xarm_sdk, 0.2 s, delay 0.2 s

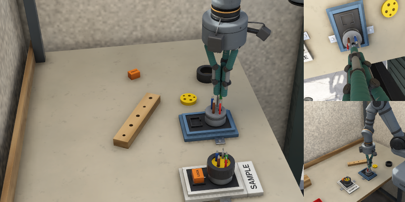R 426 100 974, 0 0 -100, 50 -87 0, 5. Camera 674 1090 1677, -6 -81 -59, -99 11 -4
arm.set_servo_cartesian([426.2, 99.6, 973.8, 179.8, 0.0, 29.8])
arm.set_gripper_position(31)

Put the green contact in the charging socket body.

arm.set_servo_cartesian([425.9, 100.2, 949.4, 179.7, 0.0, 29.8])
arm.set_gripper_position(0)
